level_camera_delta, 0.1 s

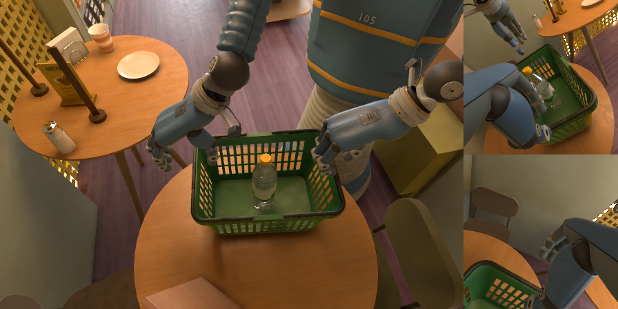R -166 673 439, 2 100 0, -100 2 -5, 102, tips 27 10 198, 37 138 200, 7 139 200, -22 140 194. L 257 693 452, 1 100 0, 100 -1 5, 32, tips 27 -46 198, 37 -104 200, 7 -104 200, -22 -104 194. Camera 994, -5 83 56, 100 7 0

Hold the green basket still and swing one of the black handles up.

R501505500501501502501t500500500i500500500m500500500r500500500 L500506500501502501499t500500500i500500500m500500500r500500500
